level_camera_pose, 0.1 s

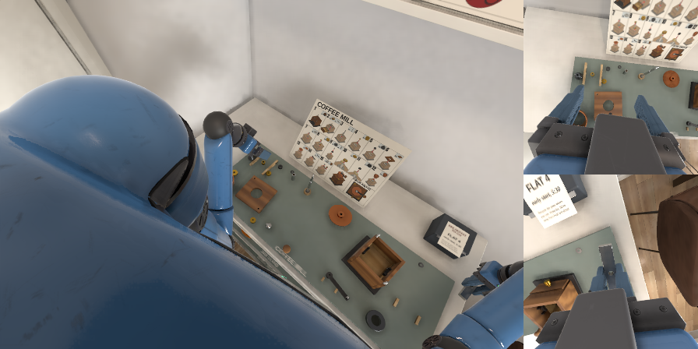R 639 750 81, 0 100 0, 60 0 -80, 20. L -18 594 498, 42 82 39, 68 0 -74, 94. Base. Camera 892, 0 84 54, 100 0 0
R660687270500600500560500420020 L495648375542582539568500426094 B500500500

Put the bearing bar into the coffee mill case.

R660683270500600500560500420014 L496644374
